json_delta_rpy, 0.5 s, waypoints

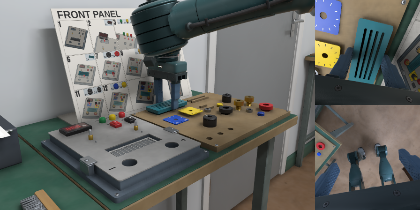R 412 -63 270, 0 0 -100, 0 -100 0, 110. L 465 438 20, 0 0 -100, 81 58 0, 52. Base. Camera -338 581 269, 94 -14 -30, -15 -99 -1

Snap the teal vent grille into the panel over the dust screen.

{"left": {"position": {"x": -9.9, "y": 4.1, "z": 15.4}, "rotation": {"roll": 0.0, "pitch": -0.1, "yaw": 0.0}, "grip": 0.37}, "base": {"forward": -0.1, "left": -0.1, "turn_left": 0.0}}
